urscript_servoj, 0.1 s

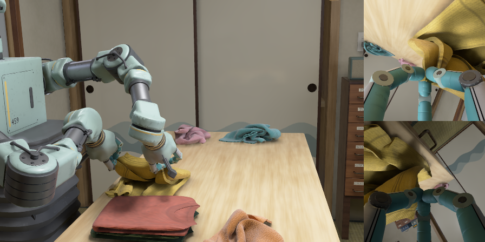R joints 67 32 -80 133 -131 58 154, 337 79 924, 1 80 -61, -36 57 74, 0, tips 0 -10 144, 5 2 142, -6 3 143. L joints 103 -16 -132 65 -125 136 -100, 505 66 924, 0 80 -60, -46 -54 -71, 2, tips 0 11 143, 8 -3 142, -8 -4 142. Torso joints 323. Base. Camera 796 -1118 1290, -20 96 -20, 98 19 -3
servoj([1.1660, 0.5539, -1.3992, 2.3267, -2.2869, 1.0057, 2.6955]) # right
rq_move(255) # right
set_thumb([0.000, -0.010, 0.144]) # right
set_index([0.005, 0.002, 0.142]) # right
set_middle([-0.006, 0.003, 0.143]) # right
servoj([1.7967, -0.2877, -2.2953, 1.1329, -2.1902, 2.3752, -1.7379]) # left
rq_move(251) # left
set_thumb([0.000, 0.011, 0.143]) # left
set_index([0.008, -0.003, 0.142]) # left
set_middle([-0.008, -0.004, 0.142]) # left
set_torso([0.323])
set_base([0.000, 0.000, 0.0000])

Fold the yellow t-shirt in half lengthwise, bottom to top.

servoj([1.0618, 0.6165, -1.3682, 2.3244, -2.2547, 0.8588, 2.6359]) # right
rq_move(236) # right
set_thumb([0.000, 0.007, 0.133]) # right
set_index([-0.014, -0.007, 0.128]) # right
set_middle([0.015, -0.009, 0.127]) # right
servoj([1.7579, -0.3885, -2.4174, 1.0199, -2.2146, 2.4547, -1.8482]) # left
rq_move(247) # left
set_thumb([0.000, -0.003, 0.135]) # left
set_index([-0.011, 0.007, 0.128]) # left
set_middle([0.012, 0.007, 0.128]) # left
set_base([0.000, 0.000, 0.0002])
